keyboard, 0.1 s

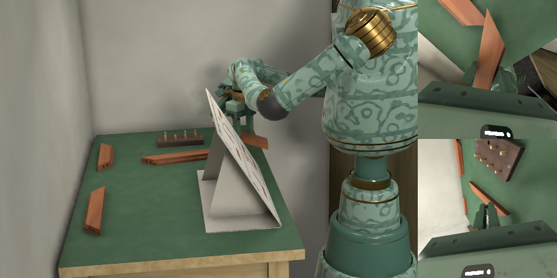R -9 655 2118, -67 61 -43, 45 79 42, 6. L 79 688 1990, -1 100 0, 73 0 69, 44. Base. Camera 765, -2 33 94, 100 5 0

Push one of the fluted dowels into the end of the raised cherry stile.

R> d15 f3 s6 k6 l2 x6 L> x10
